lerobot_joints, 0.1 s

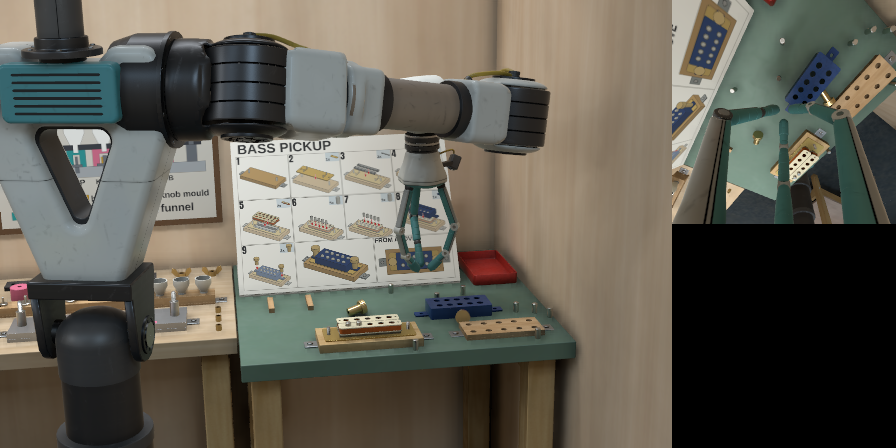R joints 72 57 -79 95 80 -86 -162, 588 -380 86, -1 0 -100, -94 -33 1, 17, tips 0 -15 199, 13 7 199, -13 7 199. Torso joints 441. Base. Camera -1154 -473 653, 95 13 -27, 13 -99 -3
{"j1.pos": 72.0, "j2.pos": 57.4, "j3.pos": -79.5, "j4.pos": 95.1, "j5.pos": 79.7, "j6.pos": -86.4, "j7.pos": -161.9, "grip.pos": 10, "thumb_x.pos": 0.0, "thumb_y.pos": -14.6, "thumb_z.pos": 199.0, "index_x.pos": 12.7, "index_y.pos": 7.0, "index_z.pos": 199.0, "middle_x.pos": -13.2, "middle_y.pos": 7.2, "middle_z.pos": 199.2, "t1.pos": 440.5, "forward.pos": 0.0, "left.pos": 0.0, "turn_left.pos": 0.0}

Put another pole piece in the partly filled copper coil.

{"j1.pos": 72.7, "j2.pos": 53.2, "j3.pos": -81.2, "j4.pos": 84.8, "j5.pos": 79.3, "j6.pos": -84.1, "j7.pos": -163.7, "grip.pos": 10, "thumb_x.pos": 0.0, "thumb_y.pos": -14.6, "thumb_z.pos": 199.0, "index_x.pos": 12.7, "index_y.pos": 7.6, "index_z.pos": 199.3, "middle_x.pos": -12.9, "middle_y.pos": 7.7, "middle_z.pos": 199.6, "t1.pos": 439.8, "forward.pos": 0.1, "left.pos": 0.1, "turn_left.pos": 0.0}
